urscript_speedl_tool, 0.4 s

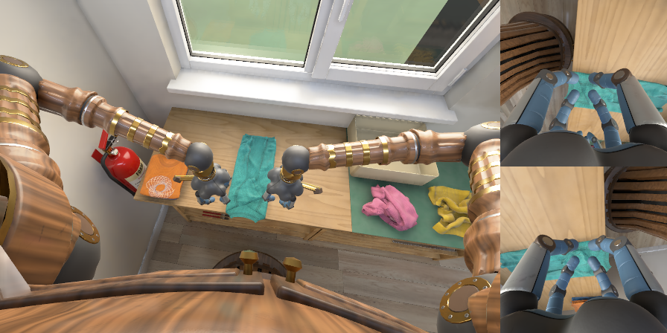R 112 819 311, -6 100 2, -90 -5 -44, 34, tips 0 -27 179, 26 0 179, 0 26 179, -26 0 179. L -127 817 313, 6 100 0, -71 4 71, 33, tips 0 27 179, 26 0 179, 0 -26 179, -27 0 179. Base. Camera 1780, 0 88 47, 100 0 0

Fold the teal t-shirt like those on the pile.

speedl(in_tool([0.016, 0.049, 0.047, -0.01, -0.01, -0.14]), a=5) # right
rq_move(211) # right
set_thumb([0.000, 0.000, 0.000]) # right
set_index([0.000, 0.000, 0.000]) # right
set_middle([0.000, 0.000, 0.000]) # right
set_ring([0.000, 0.000, 0.000]) # right
speedl(in_tool([-0.004, -0.025, 0.047, 0.02, -0.02, 0.12]), a=5) # left
rq_move(210) # left
set_thumb([0.000, 0.000, 0.000]) # left
set_index([0.000, 0.000, 0.000]) # left
set_middle([0.000, -0.003, 0.001]) # left
set_ring([0.000, 0.000, 0.000]) # left
set_base([0.000, 0.000, 0.000])
